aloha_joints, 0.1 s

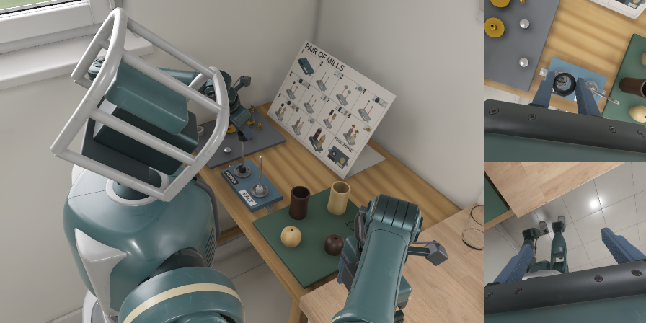R joints -14 130 35 122 -49 82 -133, 333 -250 324, 0 0 -100, 0 -100 0, 110. L joints 94 100 -93 132 -110 77 54, 363 426 181, 40 15 -90, 34 -94 0, 34. Torso joints 449. Base. Camera 15 -558 977, 25 71 -66, 95 -32 2
[1.648, 1.748, -1.617, 2.306, -1.914, 1.335, 0.943, 0.31, -0.251, 2.276, 0.617, 2.131, -0.854, 1.426, -2.323, 1.00, 0.449, 0.000, 0.000, 0.000]

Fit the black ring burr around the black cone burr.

[1.561, 1.741, -1.699, 2.299, -2.030, 1.210, 0.997, 0.00, -0.252, 2.276, 0.617, 2.131, -0.854, 1.426, -2.323, 1.00, 0.449, 0.000, 0.000, 0.000]
